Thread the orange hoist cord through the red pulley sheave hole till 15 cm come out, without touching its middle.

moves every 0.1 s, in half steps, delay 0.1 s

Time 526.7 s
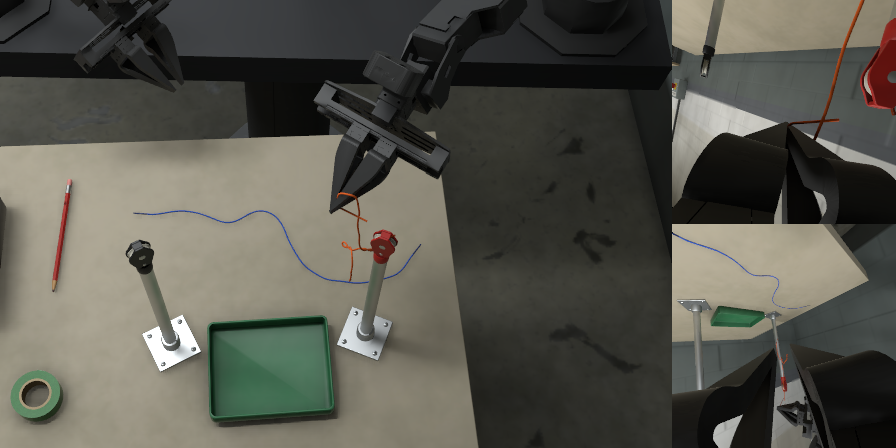C563 R462751421569544443564501577014 L510712355448528419584502446000

hold
hold
hold
hold
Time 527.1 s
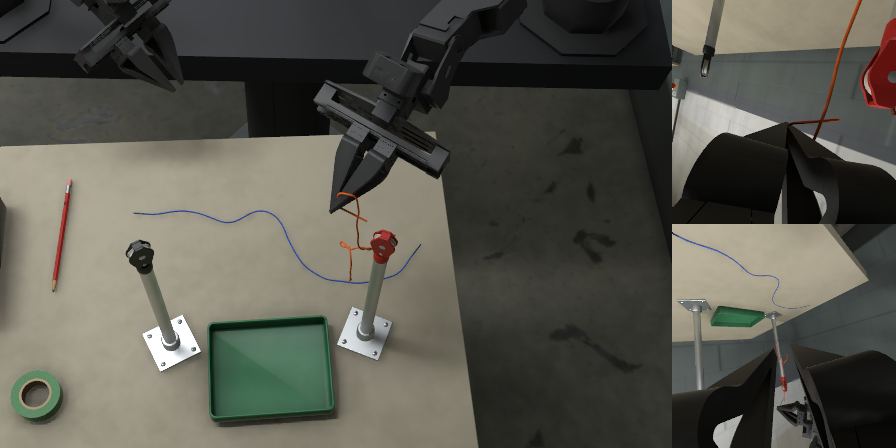C563 R462751421569544443564501577014 L510712355448528419584502446000

hold
hold
hold
hold
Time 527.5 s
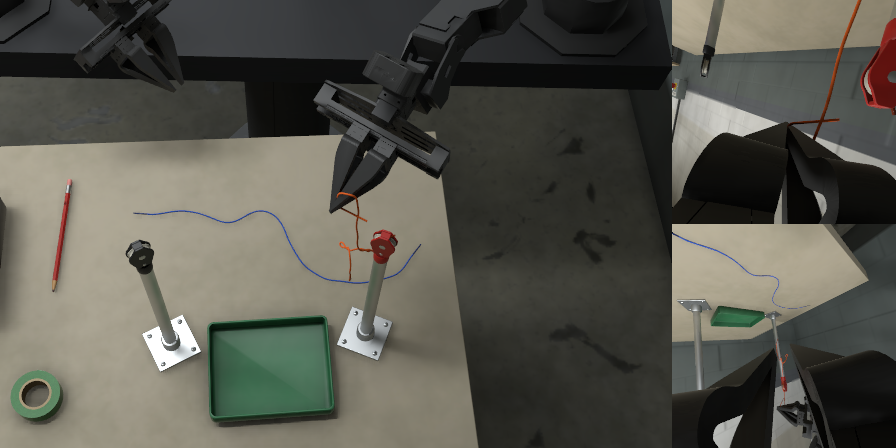C563 R462751421569544443564501577014 L510712355448528419584502446000

hold
hold
hold
hold
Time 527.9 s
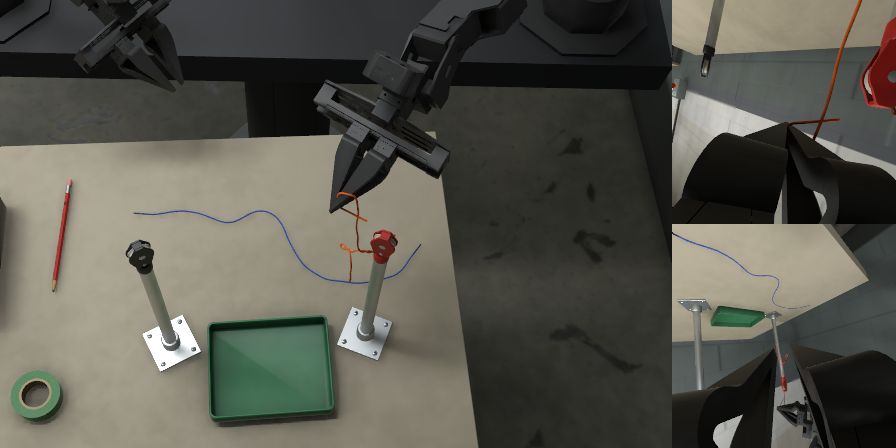C563 R462751421569544443564501577014 L510712355448528419584502446000

hold
hold
hold
hold
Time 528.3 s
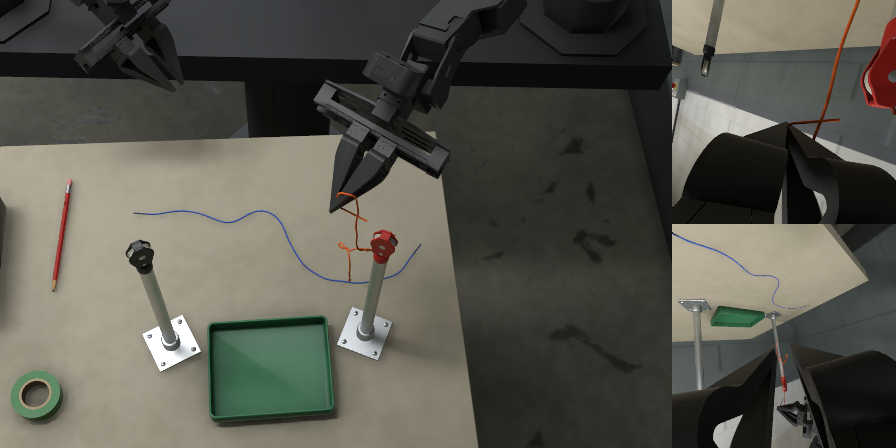C563 R462751421569544443564501577014 L510712355448528419584502446000

L432446566492516506500
L433446568490514503500
L434446569489514501500
L433446572488514499500
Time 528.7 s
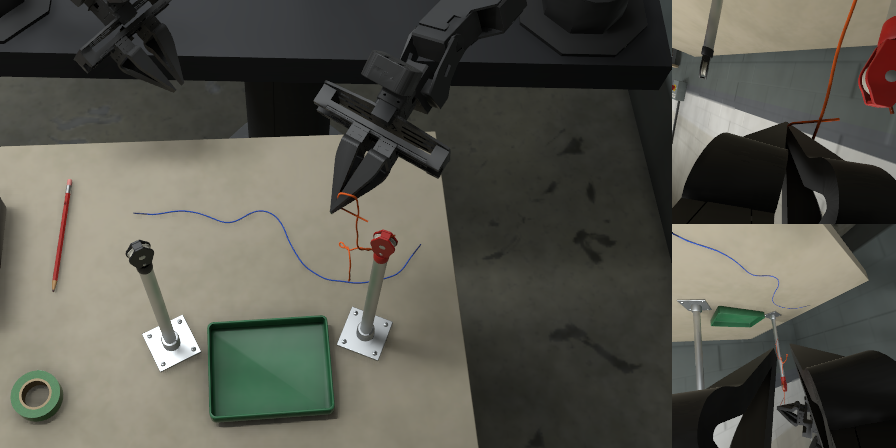C563 R462751421569544443564501577014 L510713355449529419585499447000

L434446574488514499500
L437444575488512499500
L436444577487512500500
L437440579487512500500
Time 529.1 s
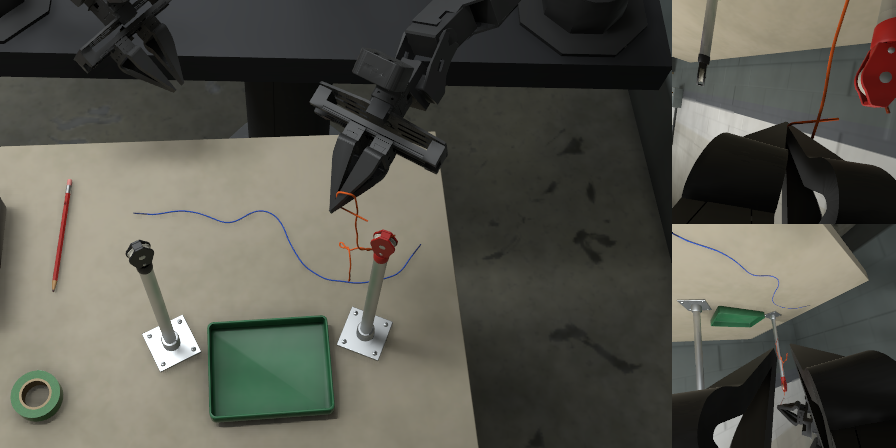C563 R462751421569544443564501577014 L510714355452530417586494449000

L437438579486512498500
L437436579486512498500
L436438577487514500500
L434438578487514500500
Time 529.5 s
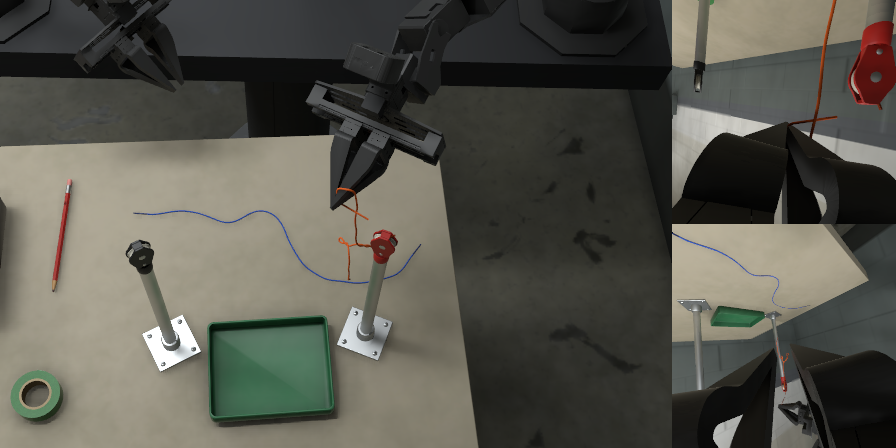C563 R462751421569544443564501577014 L510714357456530415586487451000

L436438577485514501500
L435438580485512501500
hold
hold
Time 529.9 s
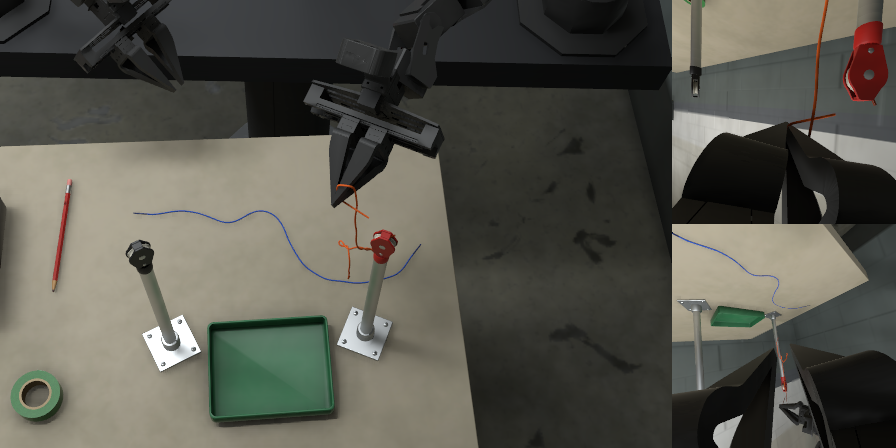C563 R462751421569544443564501577014 L511714358460529413586481454000

hold
hold
hold
hold
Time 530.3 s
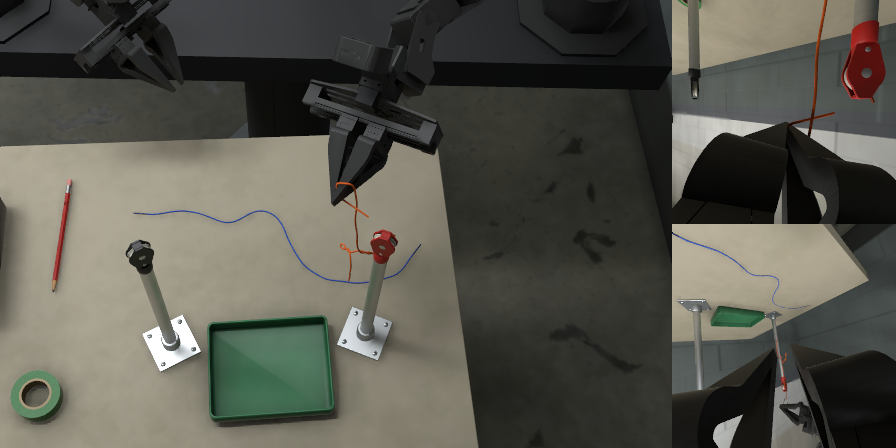C563 R462751421569544443564501577014 L511714358460528413586480454000

hold
hold
hold
hold
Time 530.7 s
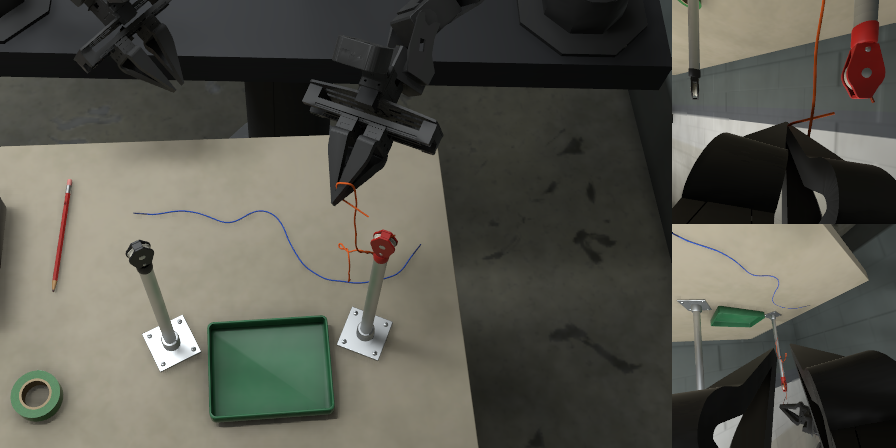C563 R462751421569544443564501577014 L511714358460528413586480454000

hold
hold
hold
hold
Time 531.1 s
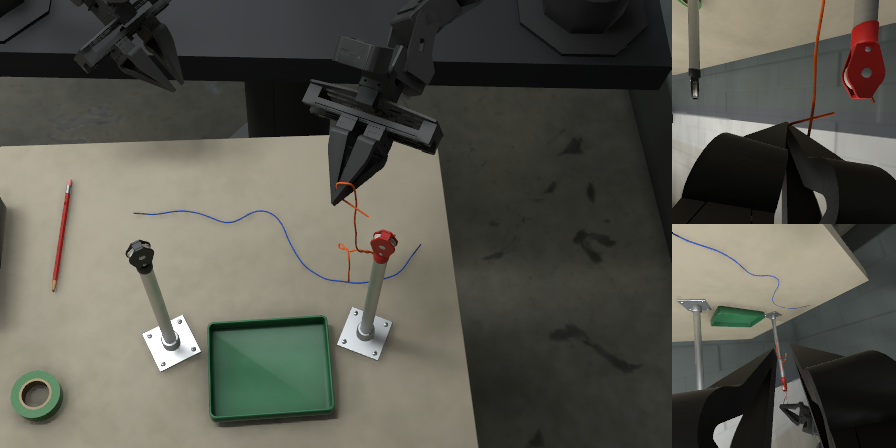C563 R462751421569544443564501577014 L511714358460528413586480454000

hold
hold
hold
hold
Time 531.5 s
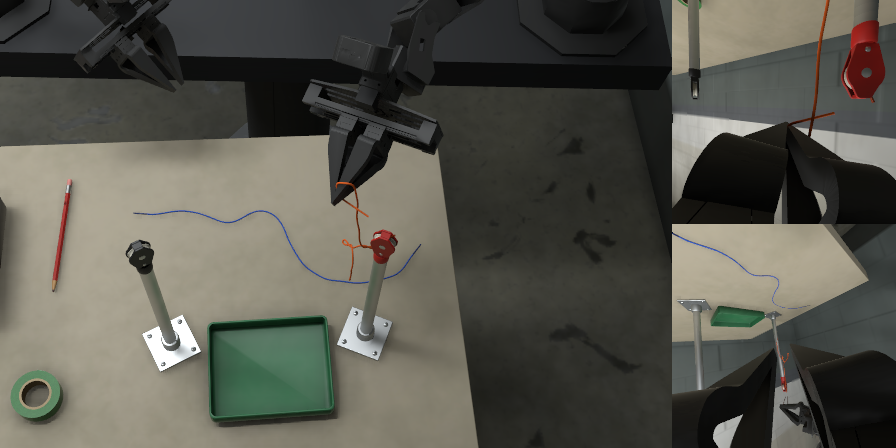C563 R462751421569544443564501577014 L511714358460528413586480454000

hold
hold
hold
hold
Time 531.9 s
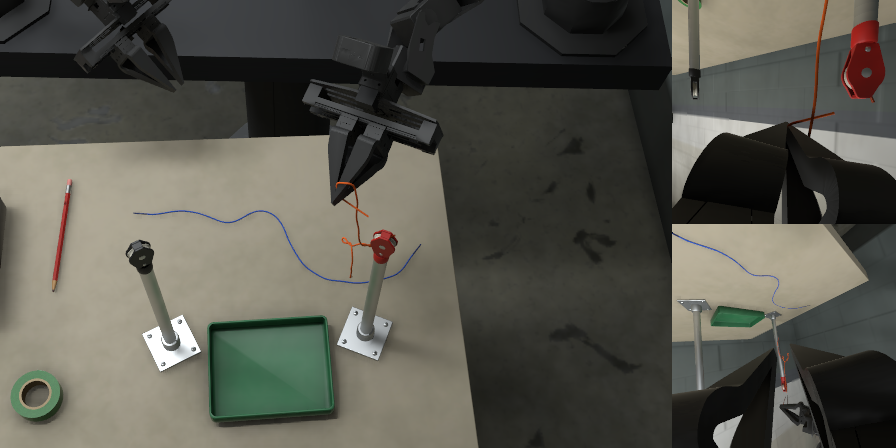C563 R462751421569544443564501577014 L511714358460528413586480454000

hold
hold
hold
hold
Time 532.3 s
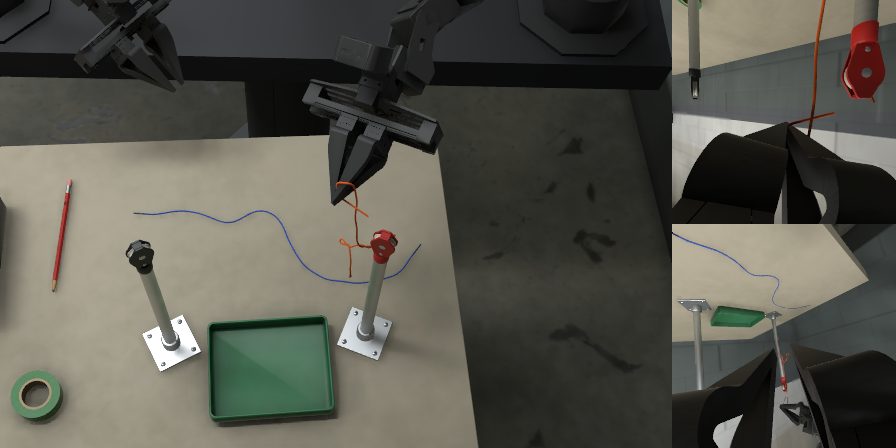C563 R462751421569544443564501577014 L511714358460528413586480454000

hold
hold
hold
hold
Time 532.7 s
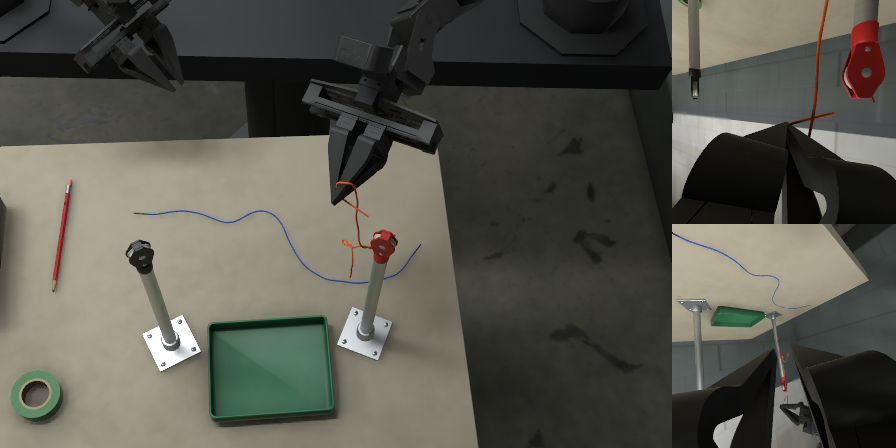C563 R462751421569544443564501577014 L511714358460528413586480454000

hold
hold
hold
hold
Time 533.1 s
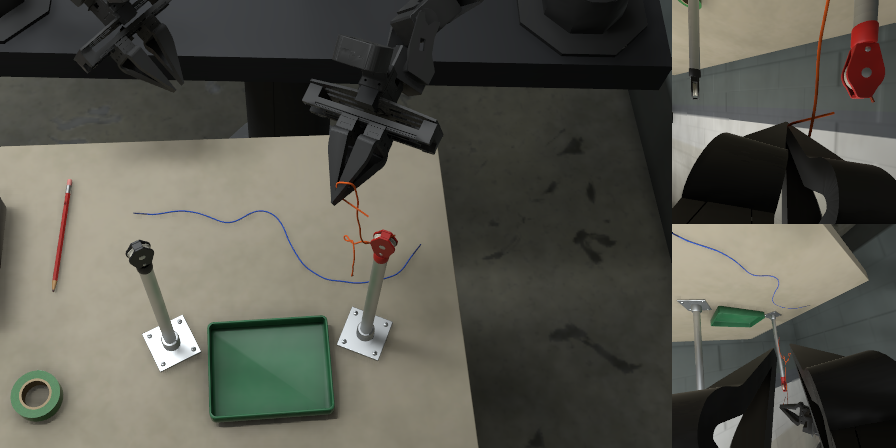C563 R462751421569544443564501577014 L511714358460528413586480454000

hold
hold
hold
hold
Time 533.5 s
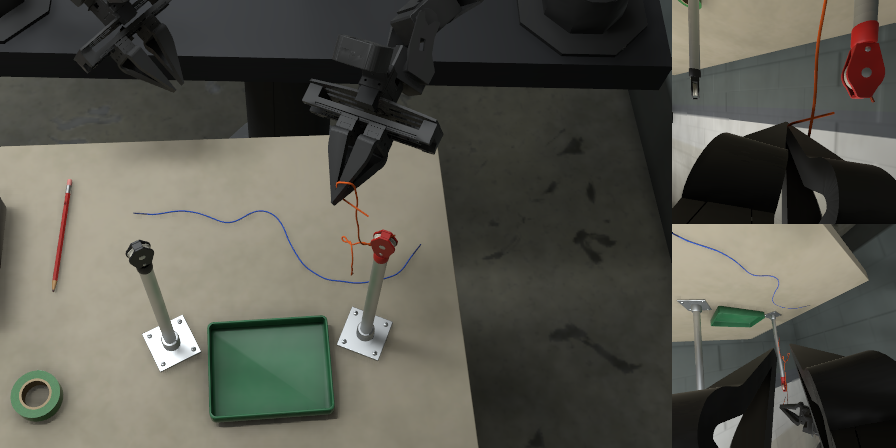C563 R462751421569544443564501577014 L511714358460528413586480454000

hold
hold
hold
hold
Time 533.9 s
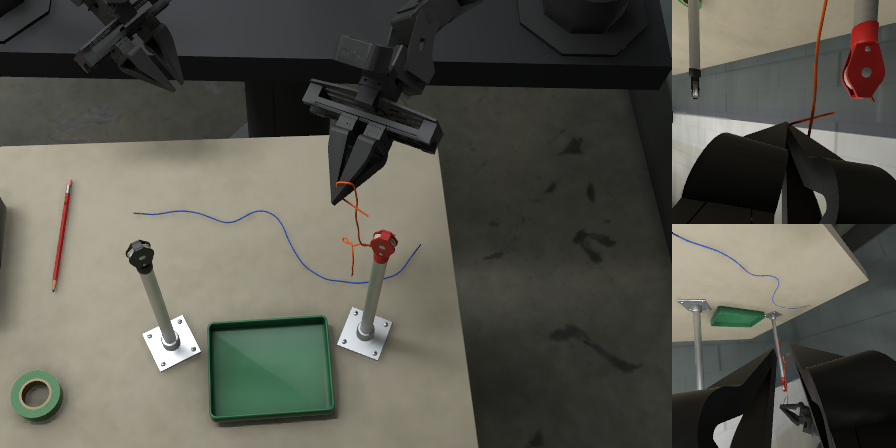C563 R462751421569544443564501577014 L511714358460528413586480454000

hold
hold
hold
hold
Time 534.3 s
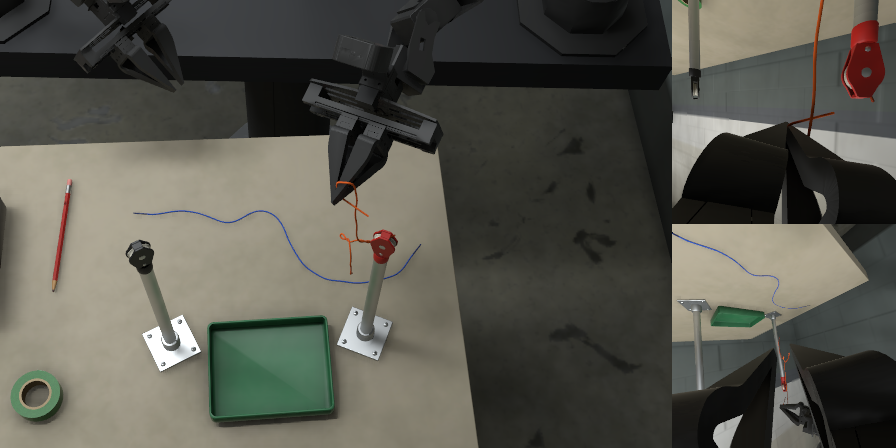C563 R462751421569544443564501577014 L511714358460528413586480454000

hold
hold
hold
hold
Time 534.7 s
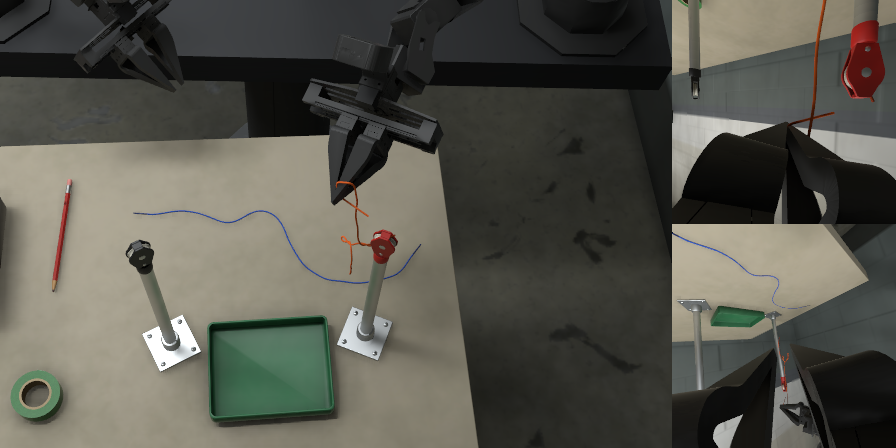C563 R462751421569544443564501577014 L511714358460528413586480454000

hold
hold
hold
hold
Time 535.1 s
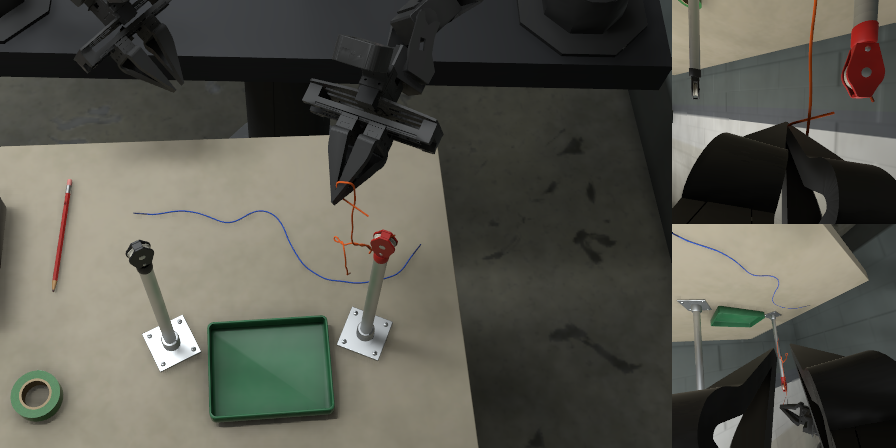C563 R462751421569544443564501577014 L511714358460528413586480454000

hold
hold
hold
hold
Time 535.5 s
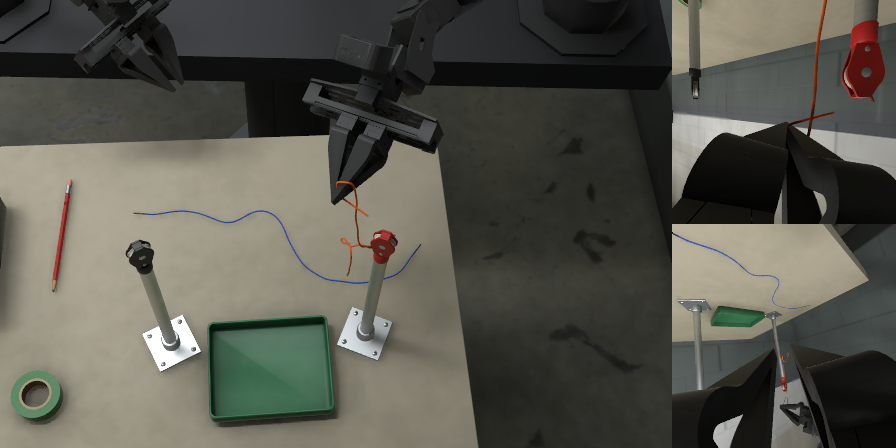C563 R462751421569544443564501577014 L511714358460528413586480454000

hold
hold
hold
hold
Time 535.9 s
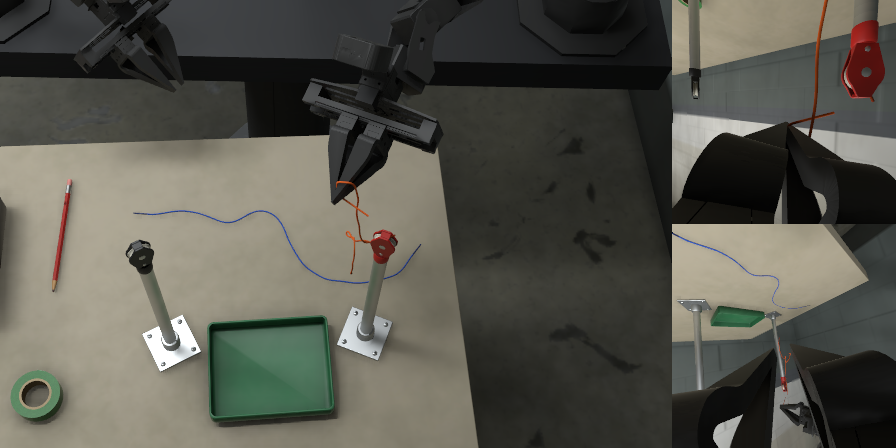C563 R462751421569544443564501577014 L511714358460528413586480454000

hold
hold
hold
hold
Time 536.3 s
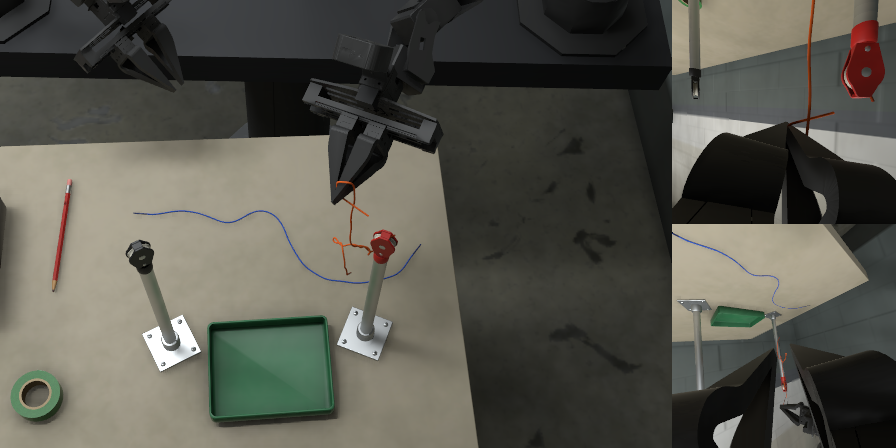C563 R462751421569544443564501577014 L511714358460528413586480454000

hold
hold
hold
hold
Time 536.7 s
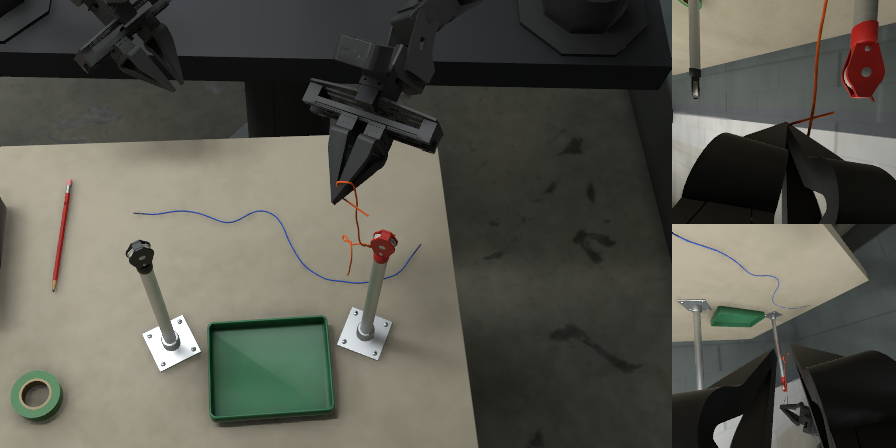C563 R462751421569544443564501577014 L511714358460528413586480454000

hold
hold
hold
hold
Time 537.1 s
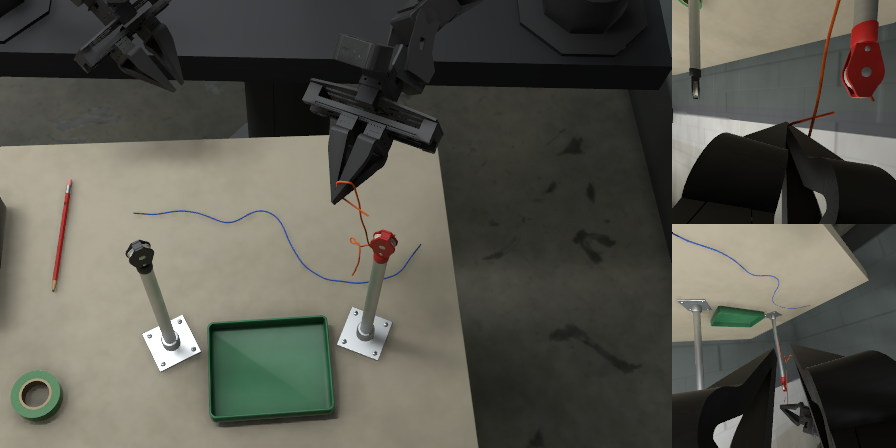C563 R462751421569544443564501577014 L511714358460528413586480454000

hold
hold
hold
hold
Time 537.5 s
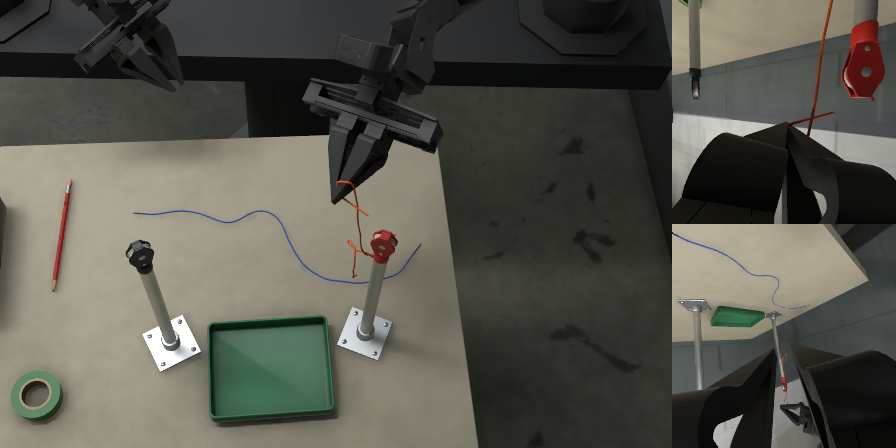C563 R462751421569544443564501577014 L511714358460528413586480454000

hold
hold
hold
hold
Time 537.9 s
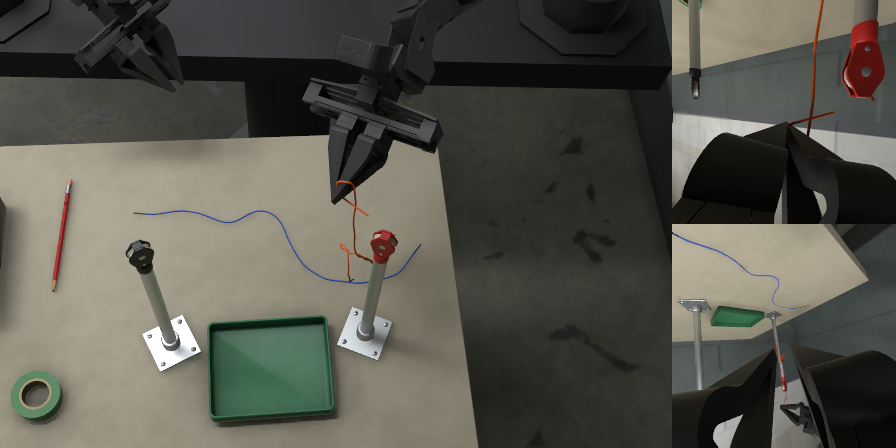C563 R462751421569544443564501577014 L511714358460528413586480454000

hold
hold
hold
hold
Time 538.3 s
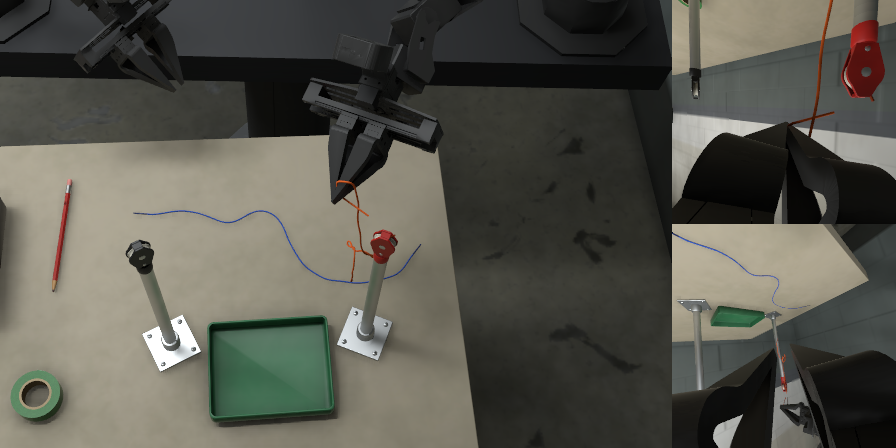C563 R462751421569544443564501577014 L511714358460528413586480454000

hold
hold
hold
hold
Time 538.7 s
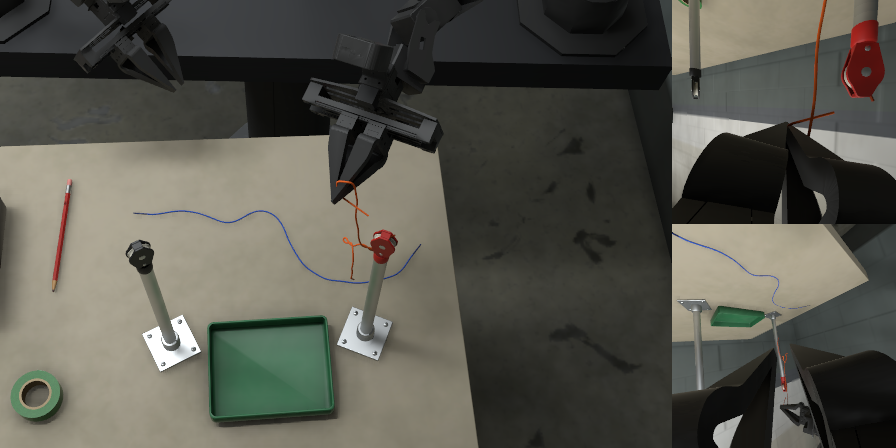C563 R462751421569544443564501577014 L511714358460528413586480454000

hold
hold
hold
hold
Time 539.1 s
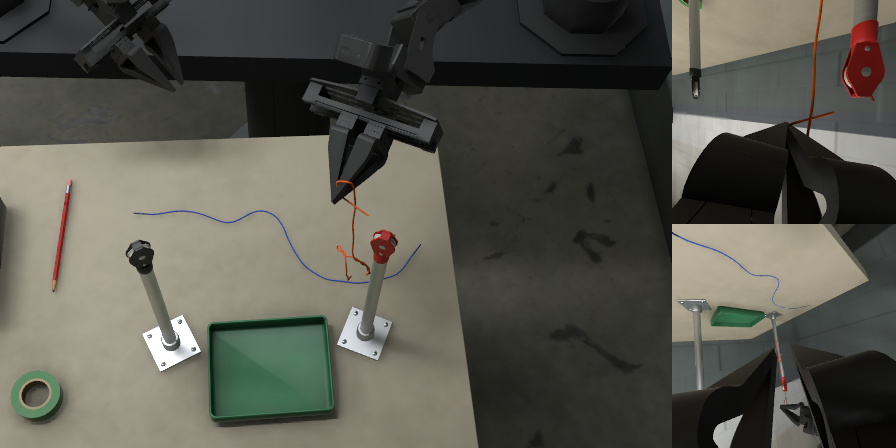C563 R462751421569544443564501577014 L511714358460528413586480454000

hold
hold
hold
hold
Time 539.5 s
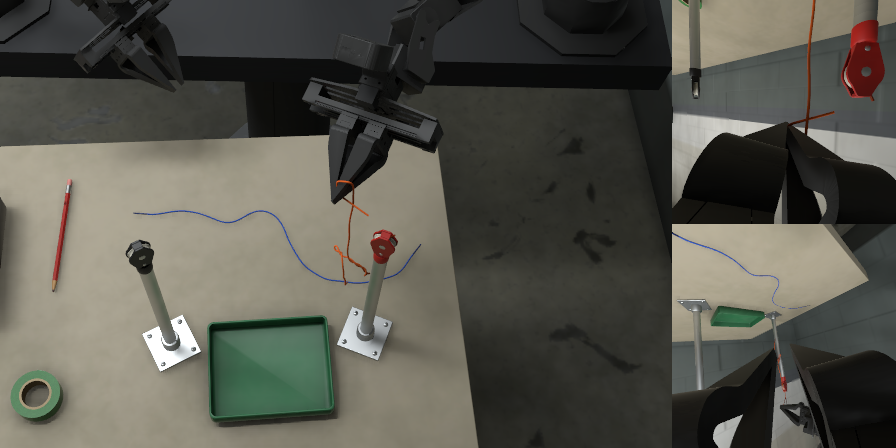C563 R462751421569544443564501577014 L511714358460528413586480454000

hold
hold
hold
hold
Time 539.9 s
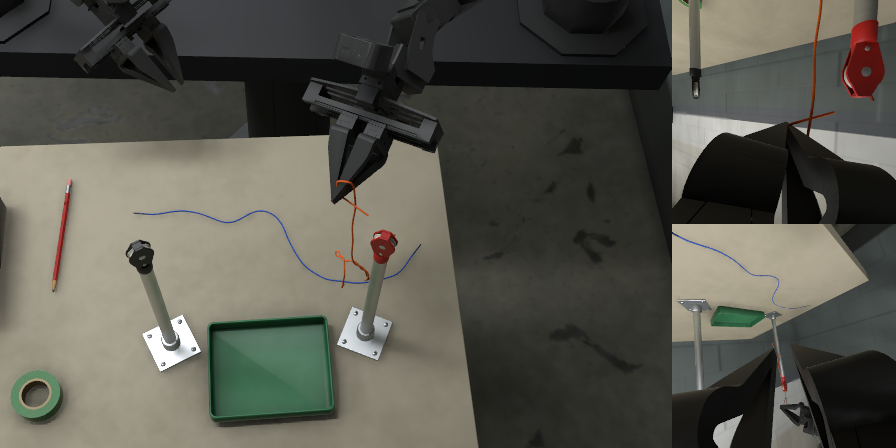C563 R462751421569544443564501577014 L511714358460528413586480454000

hold
hold
hold
hold
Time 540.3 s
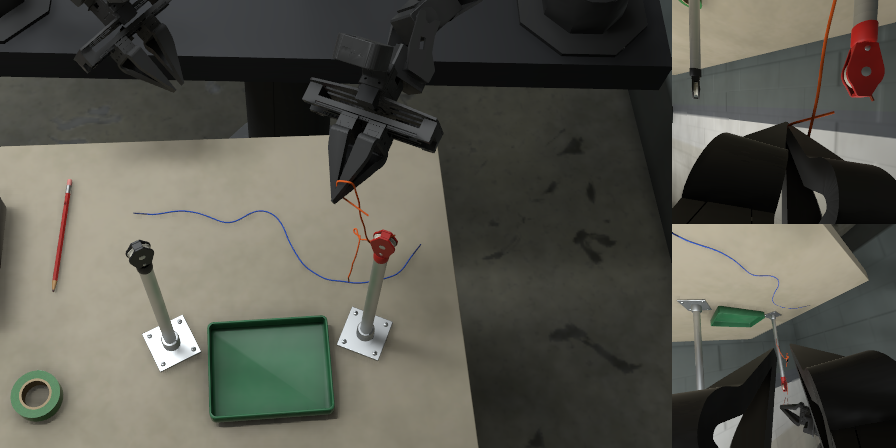C563 R462751421569544443564501577014 L511714358460528413586480454000

hold
hold
hold
hold
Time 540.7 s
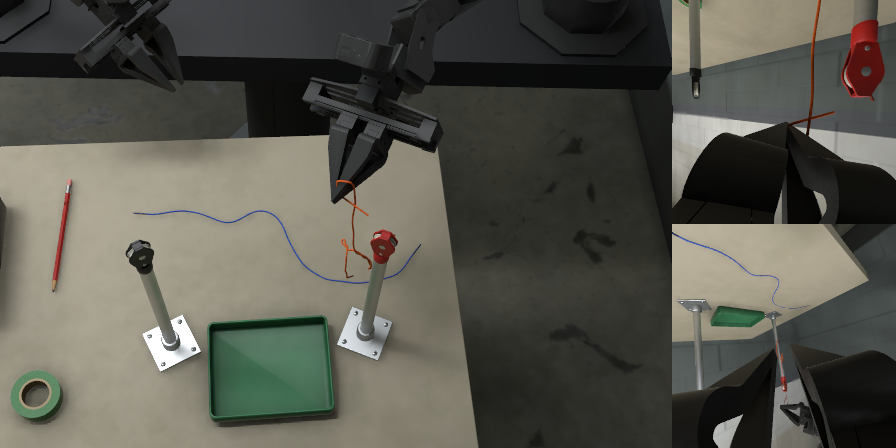C563 R462751421569544443564501577014 L511714358460528413586480454000

hold
hold
hold
hold
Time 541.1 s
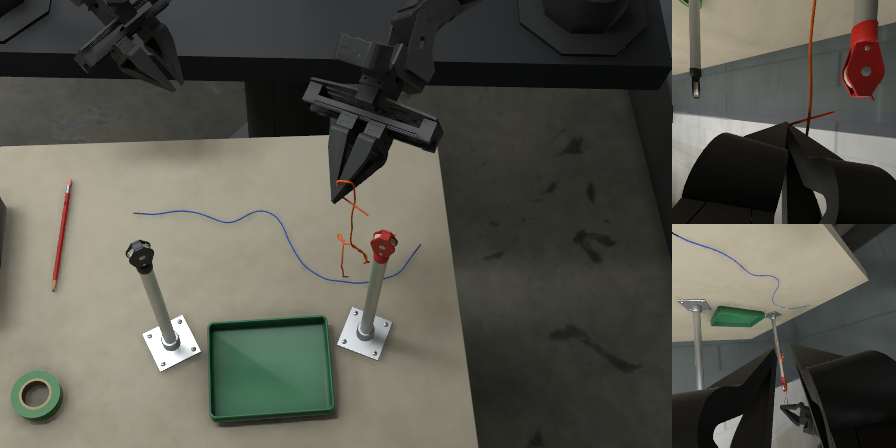C563 R462751421569544443564501577014 L511713358460528413586480454000

hold
hold
hold
hold
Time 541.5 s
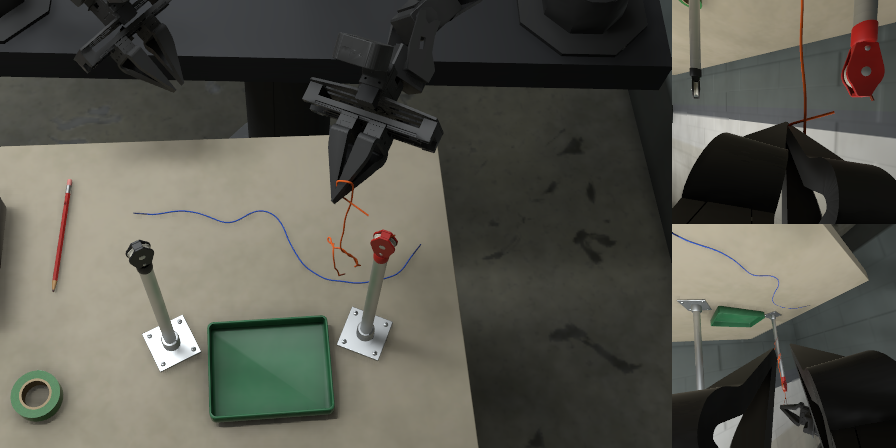C563 R462751421569544443564501577014 L511713358460528413586480454000

hold
hold
hold
hold
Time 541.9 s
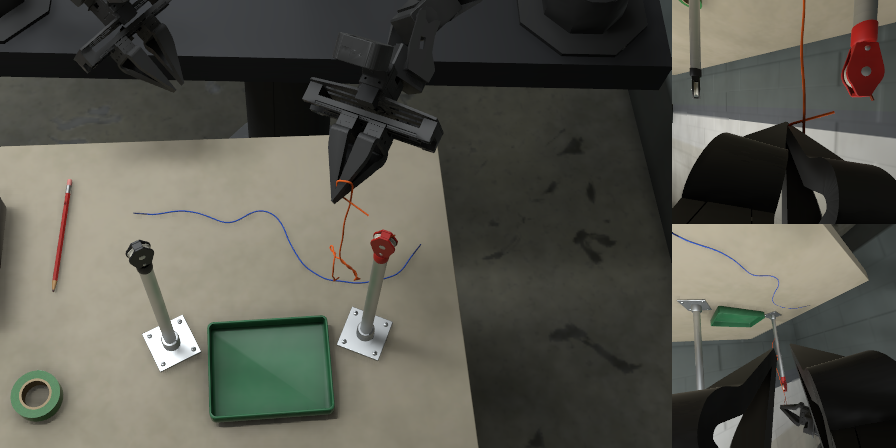C563 R462751421569544443564501577014 L511713358460528413586480454000

hold
hold
hold
hold
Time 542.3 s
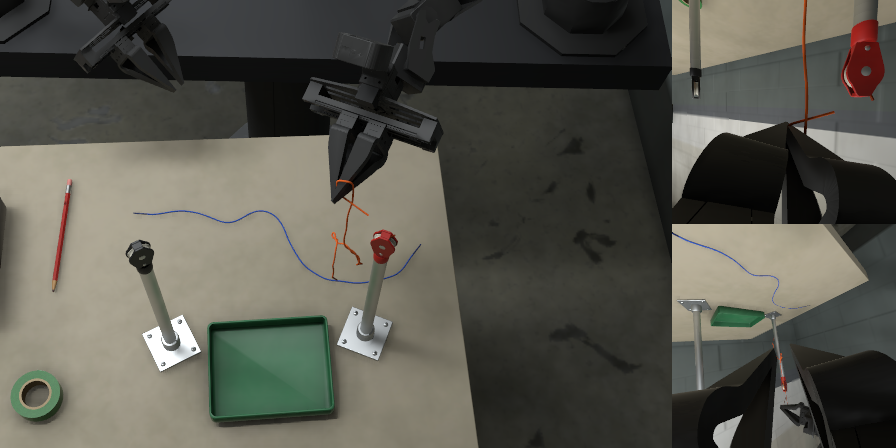C563 R462751421569544443564501577014 L511713358460528413586480454000

hold
hold
hold
hold
